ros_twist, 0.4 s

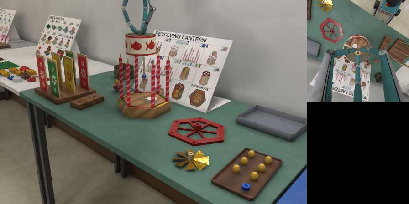R 536 -306 317, -1 0 -100, 24 97 0, 12, tips 0 -12 199, 10 6 199, -11 6 199. Base. Camera -277 -891 448, 78 51 -36, 55 -84 1

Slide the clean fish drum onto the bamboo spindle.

twist: {linear: {x: 0.105, y: 0.048, z: -0.134}, angular: {x: 0.00, y: -0.01, z: -0.06}}
gripper: {position: 0.000}
thumb: {thumb_x: 0.000, thumb_y: 0.000, thumb_z: 0.000}
index: {index_x: 0.000, index_y: 0.000, index_z: 0.000}
middle: {middle_x: 0.000, middle_y: 0.000, middle_z: 0.000}
cmd_vel: {linear: {x: 0.000, y: 0.000}, angular: {z: 0.000}}
